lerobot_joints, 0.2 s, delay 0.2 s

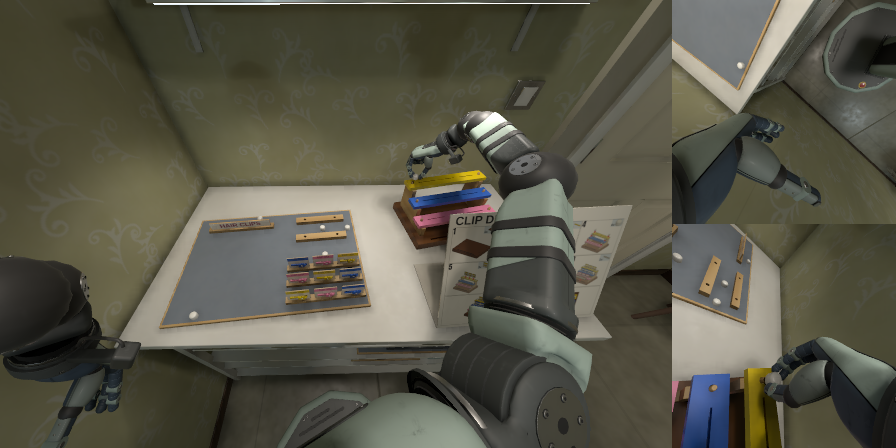R joints 126 51 18 42 17 -63 -88, 566 -537 180, 1 0 -100, 85 53 0, 13, tips 13 24 105, 20 50 105, 6 49 105, -8 35 50. L joints 162 23 41 133 70 -51 -32, 265 248 226, -71 44 -55, -62 0 79, 81, tips 13 10 103, 18 -89 104, 3 -90 105, -11 -90 102. Torso joints 713. Base. Head -26 47. Camera 126 -36 606, 61 -29 -73, -43 -90 0
{"right_j1.pos": 125.6, "right_j2.pos": 50.7, "right_j3.pos": 18.0, "right_j4.pos": 42.1, "right_j5.pos": 17.0, "right_j6.pos": -62.6, "right_j7.pos": -88.4, "right_grip.pos": 16, "right_thumb_x.pos": 13.2, "right_thumb_y.pos": 24.0, "right_thumb_z.pos": 104.5, "right_index_x.pos": 19.7, "right_index_y.pos": 50.1, "right_index_z.pos": 105.4, "right_middle_x.pos": 5.8, "right_middle_y.pos": 49.3, "right_middle_z.pos": 105.1, "right_ring_x.pos": -8.4, "right_ring_y.pos": 35.4, "right_ring_z.pos": 49.5, "left_j1.pos": 162.2, "left_j2.pos": 23.4, "left_j3.pos": 40.6, "left_j4.pos": 133.3, "left_j5.pos": 70.2, "left_j6.pos": -50.9, "left_j7.pos": -31.7, "left_grip.pos": 100, "left_thumb_x.pos": 12.6, "left_thumb_y.pos": 10.3, "left_thumb_z.pos": 103.3, "left_index_x.pos": 17.7, "left_index_y.pos": -89.0, "left_index_z.pos": 104.3, "left_middle_x.pos": 3.4, "left_middle_y.pos": -89.5, "left_middle_z.pos": 105.3, "left_ring_x.pos": -10.6, "left_ring_y.pos": -90.1, "left_ring_z.pos": 102.1, "t1.pos": 713.1, "forward.pos": 0.0, "left.pos": 0.0, "turn_left.pos": 0.0, "pan.pos": -25.7, "tilt.pos": 47.1}

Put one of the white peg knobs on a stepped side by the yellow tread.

{"right_j1.pos": 126.2, "right_j2.pos": 50.7, "right_j3.pos": 17.9, "right_j4.pos": 43.0, "right_j5.pos": 17.3, "right_j6.pos": -62.0, "right_j7.pos": -88.4, "right_grip.pos": 0, "right_thumb_x.pos": 13.2, "right_thumb_y.pos": 30.0, "right_thumb_z.pos": 102.5, "right_index_x.pos": 20.0, "right_index_y.pos": 48.7, "right_index_z.pos": 104.5, "right_middle_x.pos": 5.5, "right_middle_y.pos": 45.6, "right_middle_z.pos": 103.5, "right_ring_x.pos": -8.4, "right_ring_y.pos": 35.4, "right_ring_z.pos": 49.5, "left_j1.pos": 162.2, "left_j2.pos": 23.3, "left_j3.pos": 40.6, "left_j4.pos": 133.3, "left_j5.pos": 70.2, "left_j6.pos": -50.9, "left_j7.pos": -31.7, "left_grip.pos": 100, "left_thumb_x.pos": 12.6, "left_thumb_y.pos": 10.3, "left_thumb_z.pos": 103.3, "left_index_x.pos": 17.7, "left_index_y.pos": -89.0, "left_index_z.pos": 104.3, "left_middle_x.pos": 3.4, "left_middle_y.pos": -89.5, "left_middle_z.pos": 105.3, "left_ring_x.pos": -10.6, "left_ring_y.pos": -90.1, "left_ring_z.pos": 102.1, "t1.pos": 713.1, "forward.pos": 0.0, "left.pos": 0.0, "turn_left.pos": 0.0, "pan.pos": -25.7, "tilt.pos": 47.0}
